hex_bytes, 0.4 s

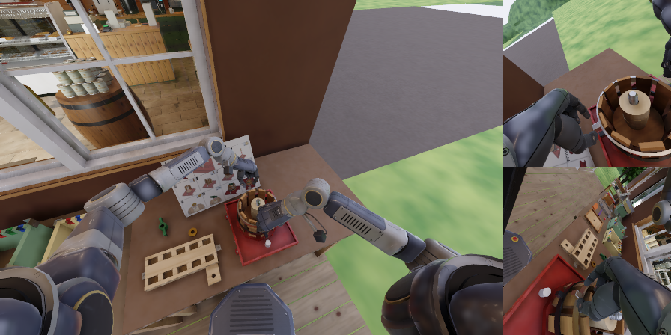R 55 592 230, -8 97 21, -94 0 -35, 14, tips 15 26 124, 15 67 125, 7 43 74, -10 40 66, -22 39 60. L -10 585 411, 7 98 -17, -94 1 -34, 14, tips 15 -26 124, 15 -68 126, 6 -43 74, -10 -40 66, -22 -39 59. Base. Camera 800, 0 76 65, 100 0 0

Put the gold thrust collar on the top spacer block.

800800800800800800DA98008008008008008008008008008008008008008008008297FA712800800800D8C800800800800800800800800800800800800800800800800800800
